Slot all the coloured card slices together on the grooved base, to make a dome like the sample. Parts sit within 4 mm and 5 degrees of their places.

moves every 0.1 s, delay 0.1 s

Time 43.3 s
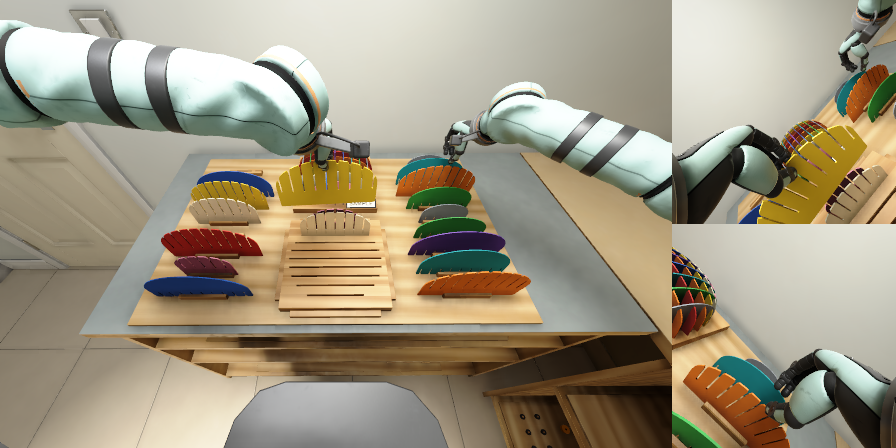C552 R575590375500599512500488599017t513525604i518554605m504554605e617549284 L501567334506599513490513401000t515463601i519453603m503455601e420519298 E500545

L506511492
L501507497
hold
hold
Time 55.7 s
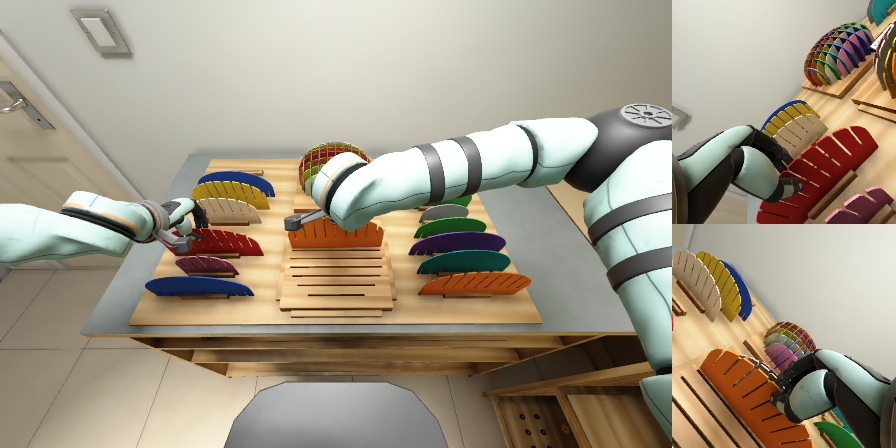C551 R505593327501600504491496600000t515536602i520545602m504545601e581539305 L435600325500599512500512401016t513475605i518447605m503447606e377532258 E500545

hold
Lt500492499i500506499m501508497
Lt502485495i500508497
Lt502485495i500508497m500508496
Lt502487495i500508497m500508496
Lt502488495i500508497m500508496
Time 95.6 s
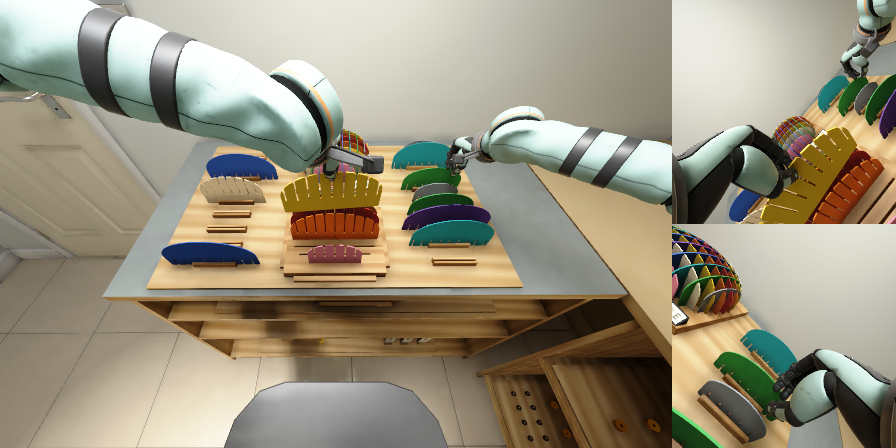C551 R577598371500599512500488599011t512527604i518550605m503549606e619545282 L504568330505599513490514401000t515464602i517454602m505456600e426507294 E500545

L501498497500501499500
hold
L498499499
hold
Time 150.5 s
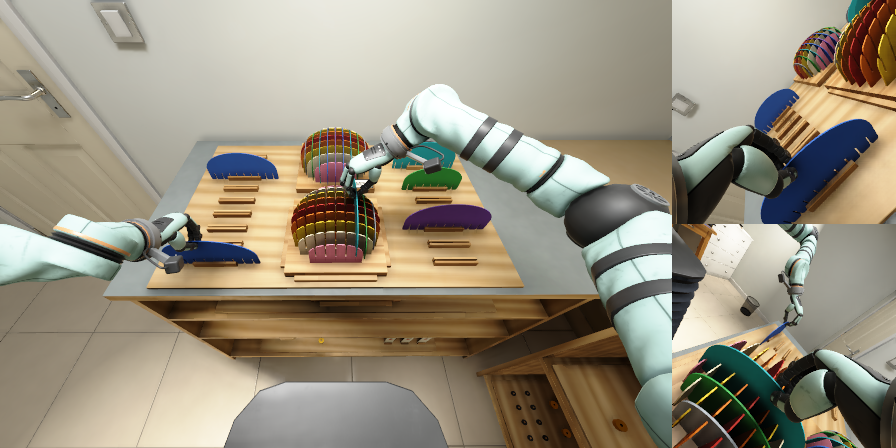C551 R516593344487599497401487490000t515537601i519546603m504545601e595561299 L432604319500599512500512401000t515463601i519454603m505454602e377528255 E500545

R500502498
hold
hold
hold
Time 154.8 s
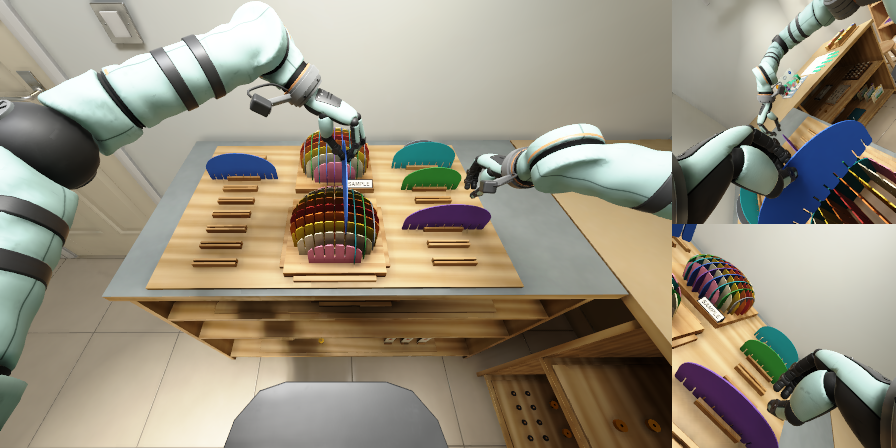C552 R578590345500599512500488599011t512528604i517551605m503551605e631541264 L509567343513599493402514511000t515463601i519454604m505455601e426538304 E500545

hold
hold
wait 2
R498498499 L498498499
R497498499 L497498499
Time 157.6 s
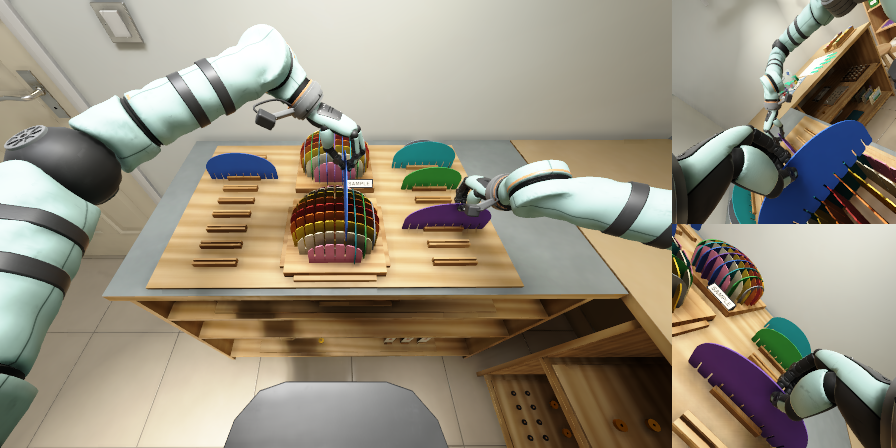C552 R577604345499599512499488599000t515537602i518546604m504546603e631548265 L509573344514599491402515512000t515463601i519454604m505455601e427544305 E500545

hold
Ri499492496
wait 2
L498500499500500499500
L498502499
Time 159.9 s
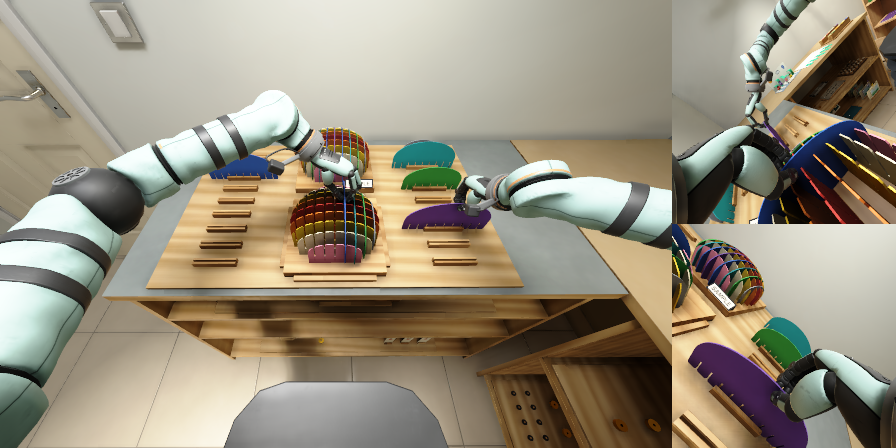C552 R577604345499599512500488599000t515537601i519546603m505546603e631548265 L509595344515599491402516512002t514465601i519451604m505452601e427558304 E500545

L499499498t499502501i500498500m499497502
Lt499501502i500500501m499500502
Li499503500m498503501
Lt499502502i499502500m499502501
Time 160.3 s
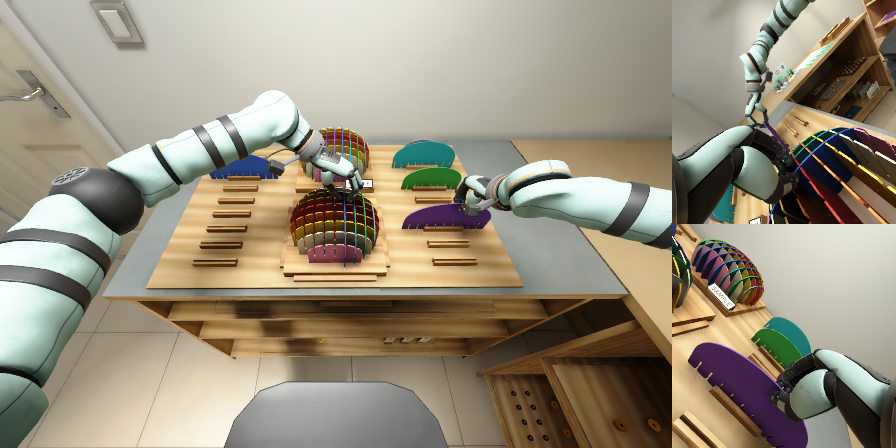C552 R577604345499599512500488599000t515537601i519546603m505546603e631548265 L509595344515599491402516512009t513469602i519448604m505448603e427558304 E500545

Lt499502501i500501500m499500501
Lt500502501i500500501m500499502
hold
Li500499501
R499496499 L499497499
R499489499 L499489499
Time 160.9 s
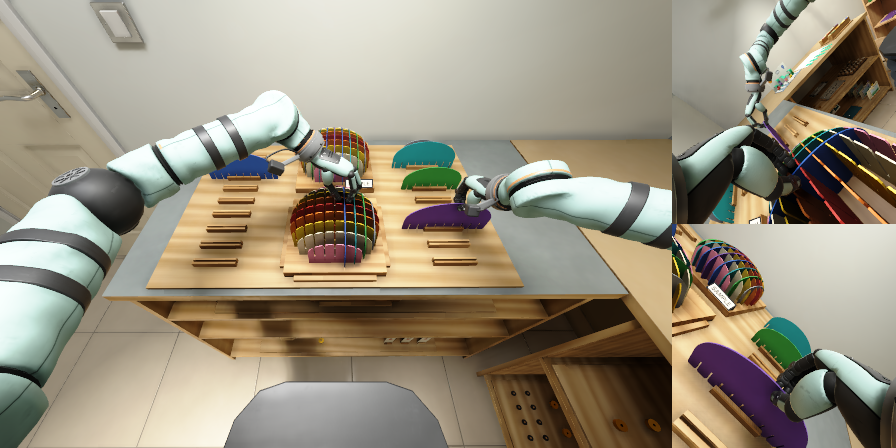C552 R577604345499599512500488599000t515537601i519546603m505546603e631548265 L509595344515599491402516512010t512472604i518449605m504449605e427558304 E500545

R499479499 L498479499500499500500
R499466499 L493470501500495500500
R498455498e499478499 L484465504500490500500e485477497
R496447498500496500500e498475498 L469477509500482501500e471480491
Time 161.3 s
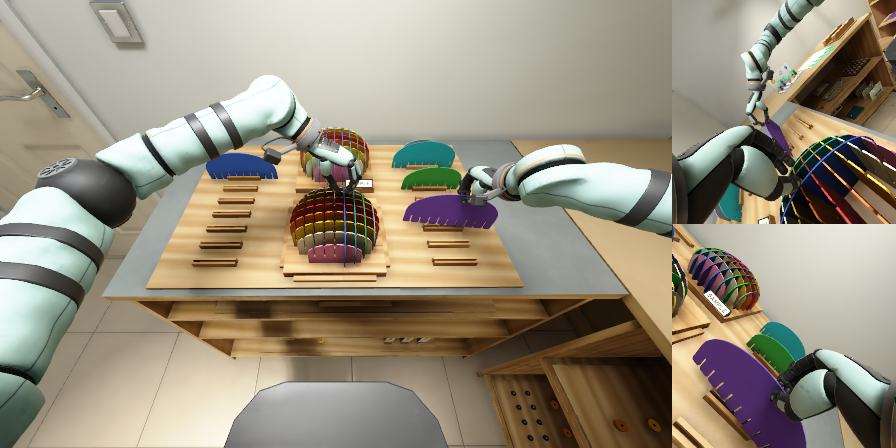C552 R577595345499599512500488599000t515537601i519547603m505545603e631544264 L508587344515599492402516509011t512472604i518449605m504449605e425553304 E500545

R491443499500491500500 L456492514501475501500
R479451499500483500500 L453501516501472501500
R468463499499475500500 L456502516500471501500
R463479499499472501500 L460503515500472501500
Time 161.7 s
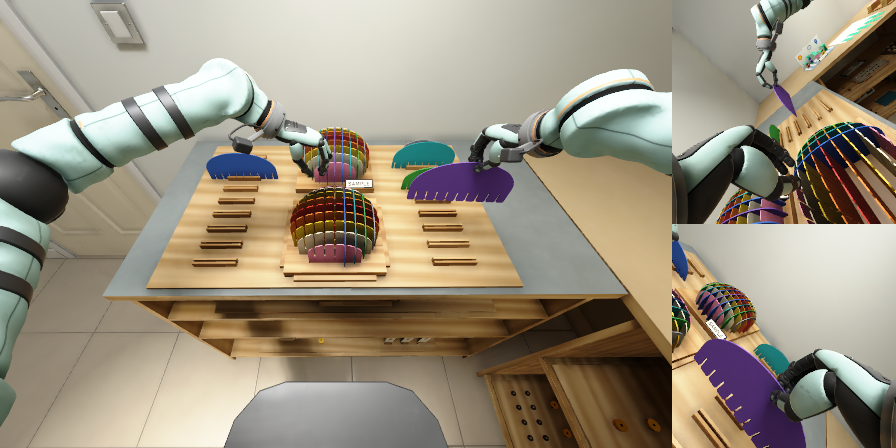C551 R574575345498599512490488599000t516537601i519547603m505545603e630534264 L494582350515599497403514480011t512472604i518449605m504449605e409547298 E500545

R462491499500472501500 L462503514501472502500
R462496499500471501500 L463503513501472502500
R463497499500471501500 L463503512501472502500
R463498499500471501500 L463503513500471502500
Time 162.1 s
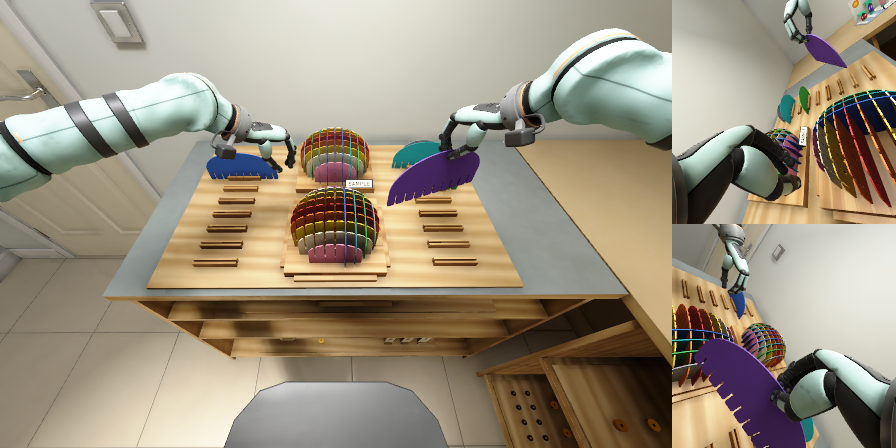C551 R556568344492599508445489583000t516537601i519547603m505545603e626536272 L475584358513599505423513437011t512472604i518449605m504449605e398542290 E500545

R464498498500472501500 L462503513500471501500
R464498499500472501500 L461503514501471501500
R463498499500471501500 L460503515501472502500
R462498499500471501500 L458503515500472502500e499494498
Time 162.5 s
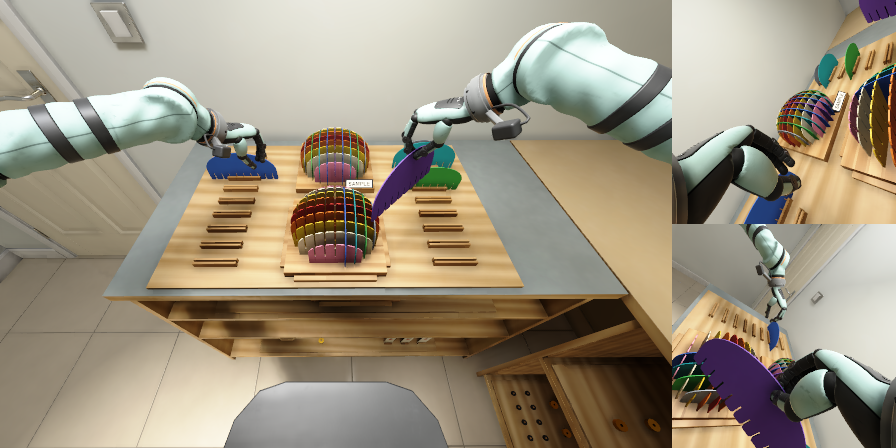C551 R540567344488599504415488552000t516537601i519547603m505545603e618542284 L458586365508599510457512410011t512472604i518449605m504449605e394538285 E500545

R460498499500472501500 L457504516500474502500
R457498498500472501500 L461503514501479502500
R456498498500474501500 L467503511501485501500
R459498498500480501500 L476502508500492501500
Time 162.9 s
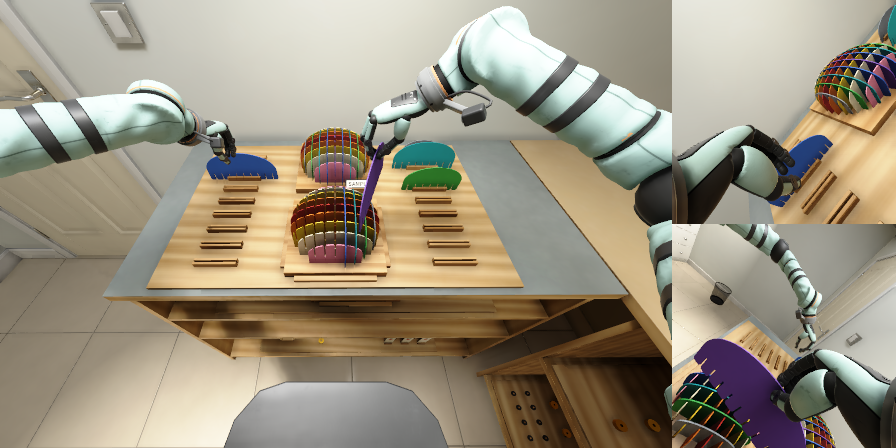C551 R522567344487599497401487511000t516537601i519547603m505545603e602546297 L439588372501599512493512401011t512472604i518449605m504449605e392536284 E500545

R465498498501486500500 L485500505
R476497498501493500500 L494499502
R485498498
R493498498 L502498498
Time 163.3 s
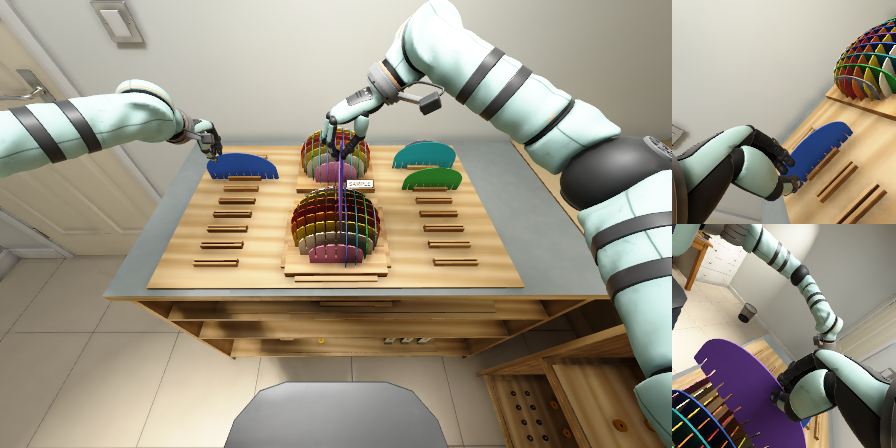C552 R507567344487599494402487488000t516537601i519547603m505545603e586546303 L432589375500599512500512401011t512472604i518449605m504449605e393537283 E500545

hold
hold
hold
hold
hold
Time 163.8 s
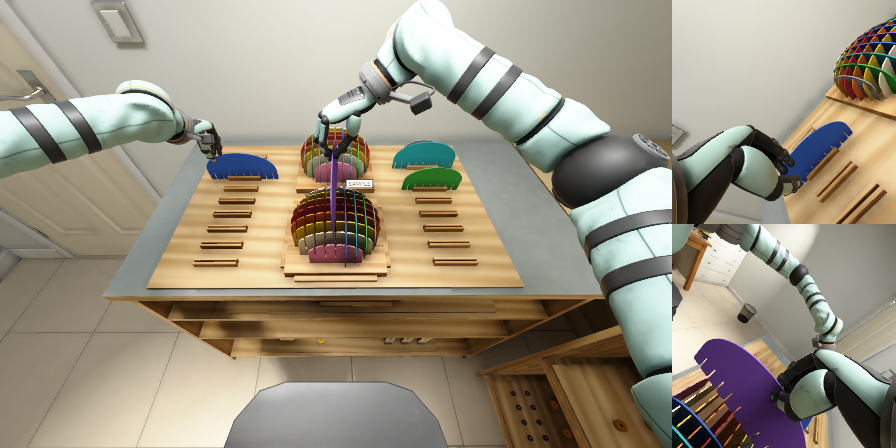C552 R504567344487599494402487489000t516537601i519547603m505545603e584546304 L432589375500599512500512401011t512472604i518449605m504449605e392537283 E500545

R503499499 L502498499
L503498499
hold
hold
R501498498
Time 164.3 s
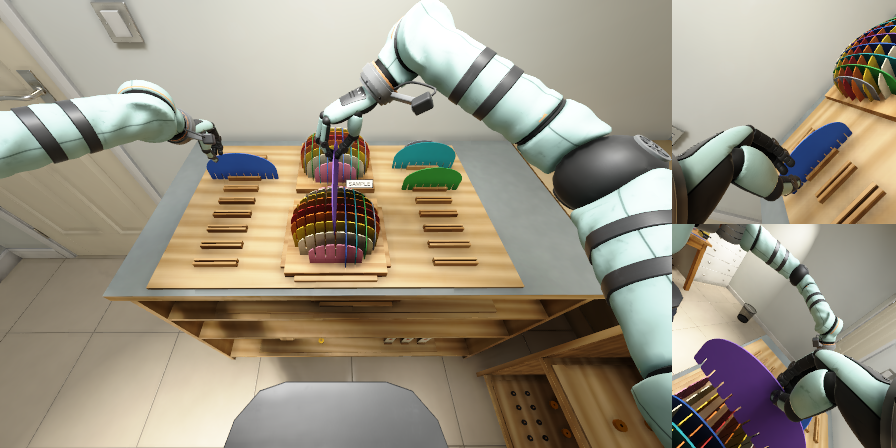C552 R505567344487599494402486489000t516537601i519547603m505545603e585546304 L432589375500599512500512401011t512472604i518449605m504449605e392537284 E500545

R501499498
R502503499502497503500
R503507500504495506500
R503510499503497505500
R502511499
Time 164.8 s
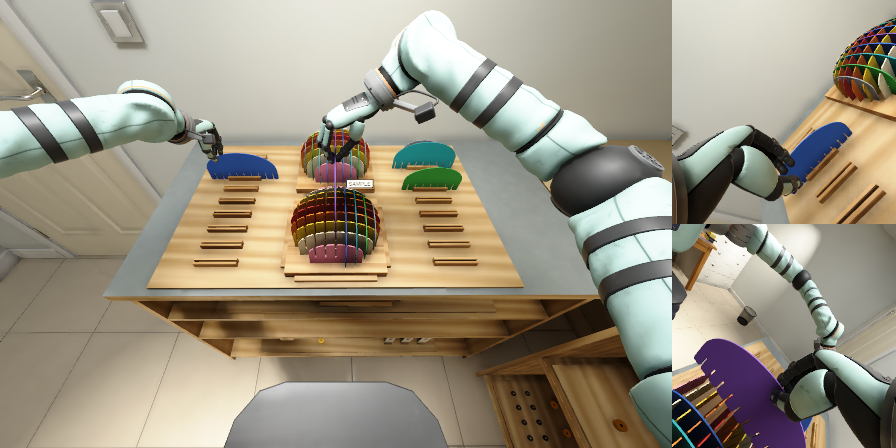C552 R505569344482598497403482484000t516537601i519547603m505545603e586549303 L432589375500599512500512401011t512472604i518449605m504449605e393537284 E500545

R501508499
R500503498
R500500498
R501499499
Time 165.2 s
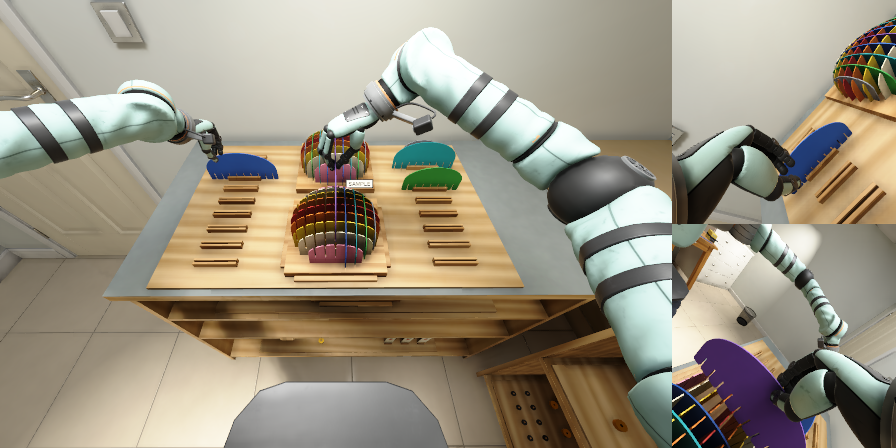C552 R505573344481598497403481484000t516537601i519547603m505545603e587553303 L432589375500599512500512401011t512472604i518449605m504449605e392537284 E500545

hold
hold
R501500499
R501503499501500500500
R501506498
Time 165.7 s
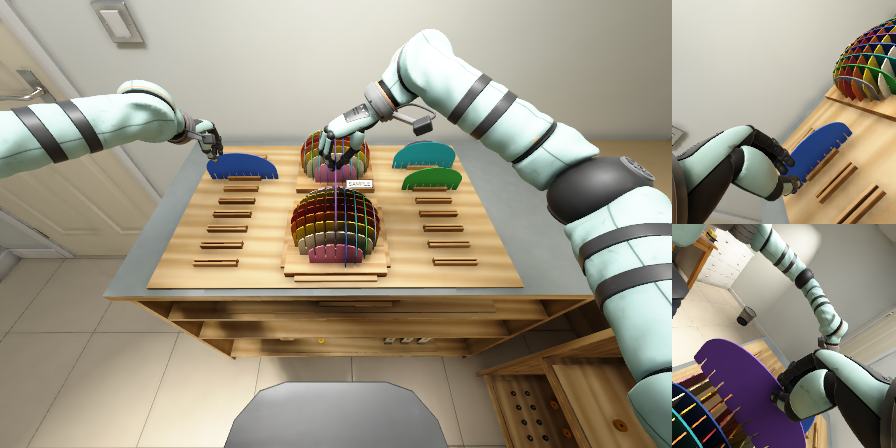C552 R505573344481598498403481484000t516537601i519547603m505545603e587553303 L432589375500599512500512401011t512472604i518449605m504449605e392537284 E500545

R500508498
R501512499
R501518499
R501523498
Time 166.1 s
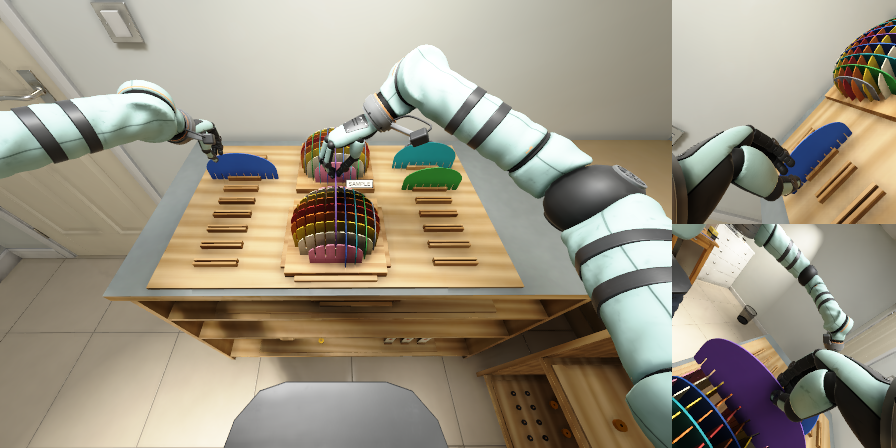C551 R506579344481598498403481484000t516537601i519547603m505545603e587556303 L432589375500599512500512401011t512472604i518449605m504449605e392537284 E500545

R501527498
R500527499e499514498
R501524499
R501516499
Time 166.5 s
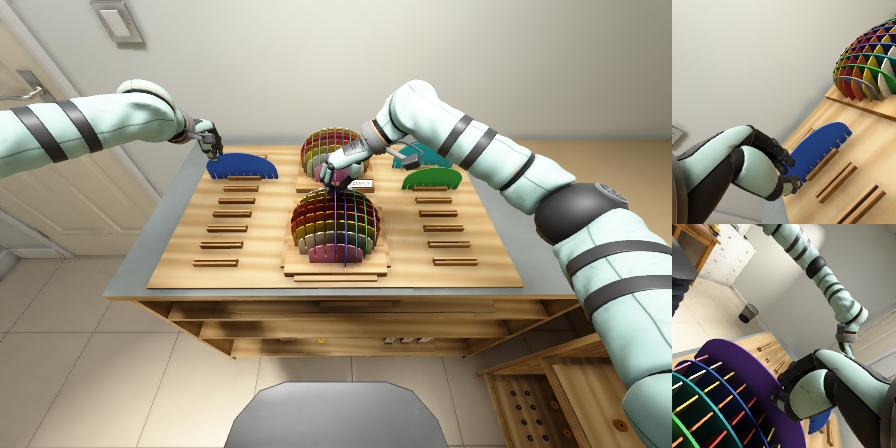C552 R505591344481598498403481483000t516537601i519547603m505545603e587562301 L432589375500599512500512401011t512472604i518449605m504449605e392537284 E500545

R501508499
R501503498
hold
hold
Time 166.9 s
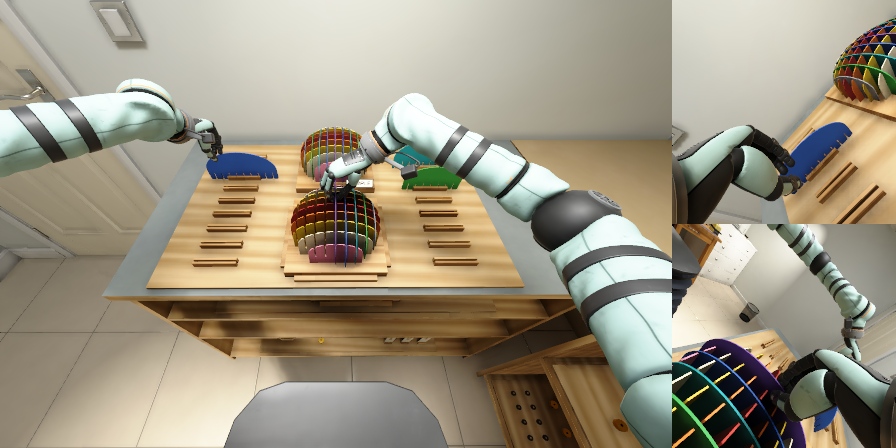C552 R505594344481598498403481484000t516537601i519547603m505545603e587565301 L432589375500599512500512401011t512472604i518449605m504449605e392537284 E500545

hold
Rt498495500i500504500m501505500
Rm501504500
Ri499504500m501504500
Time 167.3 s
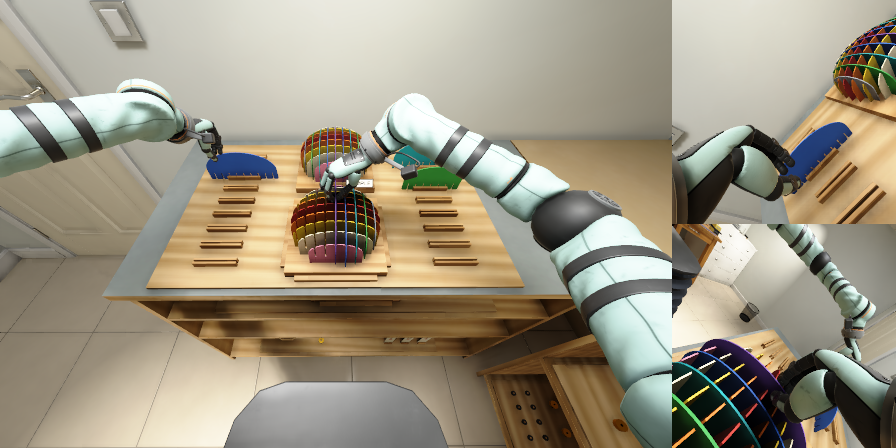C552 R505595344481598498403481484000t515537601i519548603m505546602e587565301 L432589375500599512500512401011t512472604i518449605m504449605e392537284 E500545

Rt499496500i500504500m500506501
Rt499497502i499502501m499503502
Rt499498502i499499501m498501502
Rt499499502i499497500m498499501
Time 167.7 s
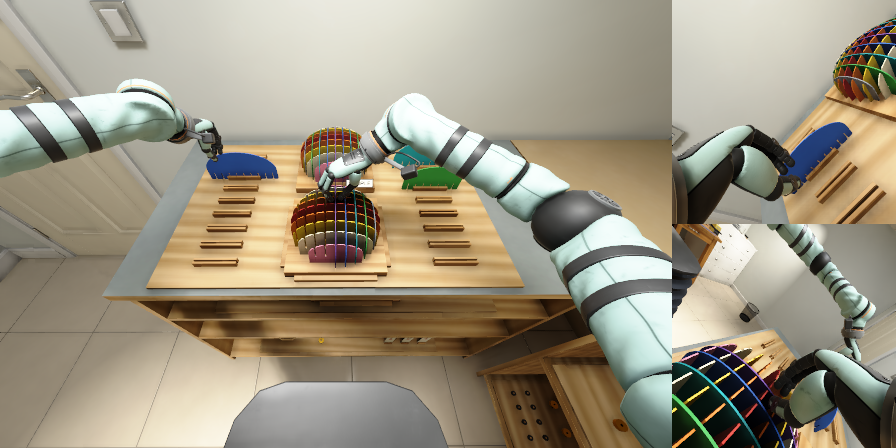C552 R505594344481598498403481484009t514531602i519553604m506553604e587565301 L432589375500599512500512401011t512472604i518449605m504449605e392537284 E500545

Rt499498502i500498501
Rt499498501
Ri500500501m499499501
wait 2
R501489499
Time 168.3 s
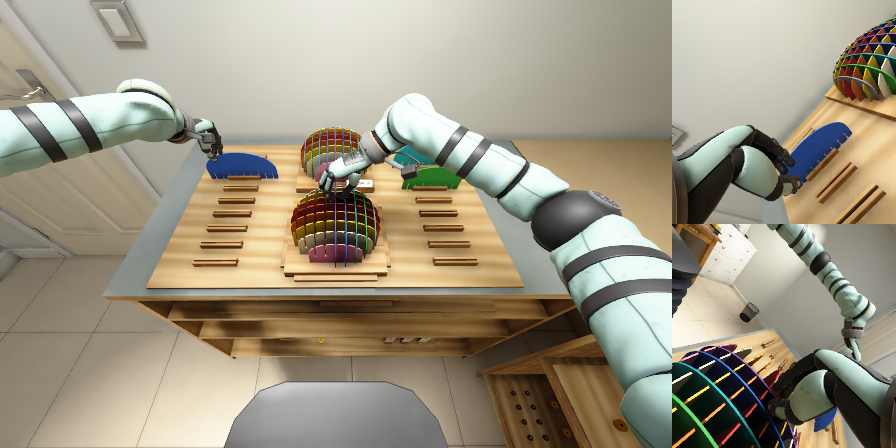C552 R505594344481598498403481484011t512528604i518551605m503551605e587565301 L432589375500599512500512401011t512472604i518449605m504449605e392537284 E500545

R502478500
R507468504500505500500
R515464510500511500500
R529477520499518500500
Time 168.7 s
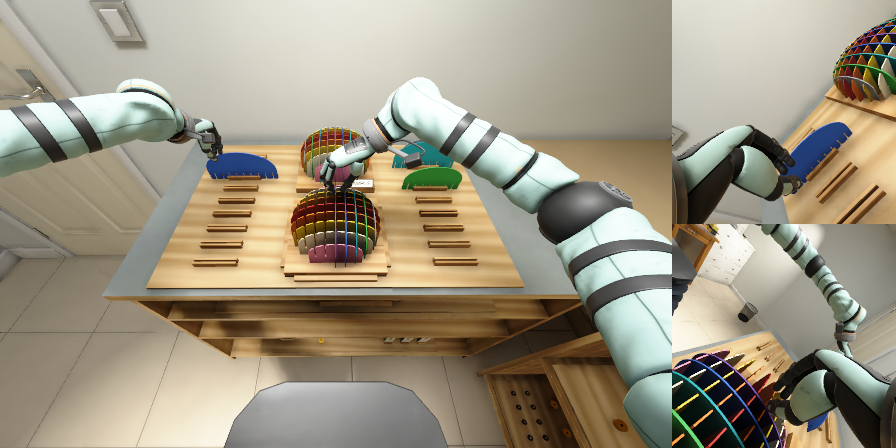C552 R506589344482598498403482484010t512528604i518551605m503551606e589560301 L432589375500599512500512401011t512472604i518449605m504449605e392537284 E500545

R540493529499525499500
R543501531499529499500
R542504530499530499500
R539504528500529499500
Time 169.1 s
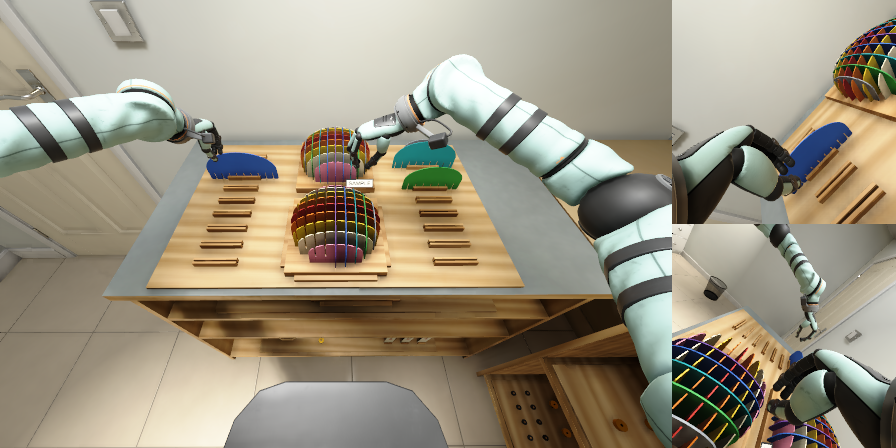C552 R519581355483598503403483515010t512528604i518551605m503551606e598556298 L432589375500599512500512401011t512472604i518449605m504449605e392537284 E500545

R536503526500529499500
R535503526500530499500
R535503526499530499500e508489495
R535503526499529499500
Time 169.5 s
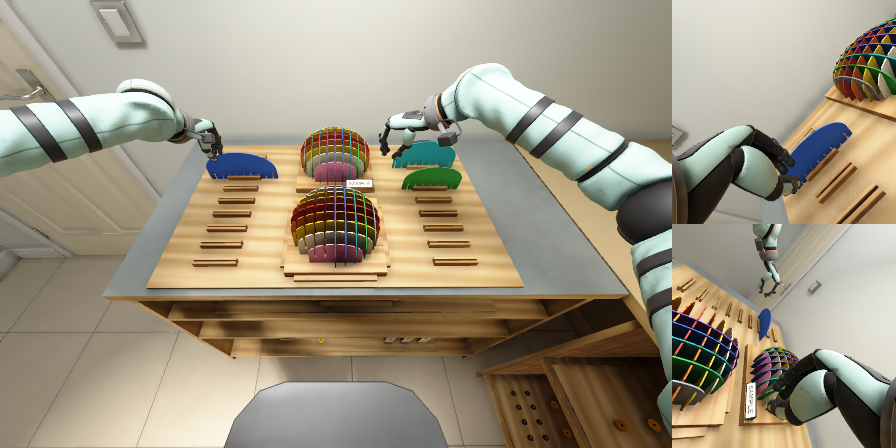C552 R538584369487599509422484561010t512528604i518551605m503551606e606553294 L432589375500599512500512401011t512472604i518449605m504449605e392537284 E500545

R536503527500529499500
R537504528500530498500
R538503529500530498500
R539504530499528499500
